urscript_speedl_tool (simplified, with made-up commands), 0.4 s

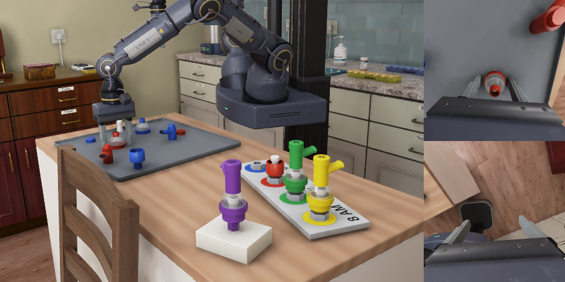R -217 184 1922, 0 100 0, -25 0 97, 110. L -288 403 1286, 0 100 0, -86 0 -51, 62. Base. Camera 421, -1 30 95, 100 3 0

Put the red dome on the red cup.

right: speedl(in_tool([0.000, 0.000, 0.000, 0.00, 0.00, 0.00]), a=5)
right: rq_move(0)
left: speedl(in_tool([0.000, 0.002, 0.000, 0.00, 0.00, 0.00]), a=5)
left: rq_move(159)
set_base([0.000, 0.000, 0.000])
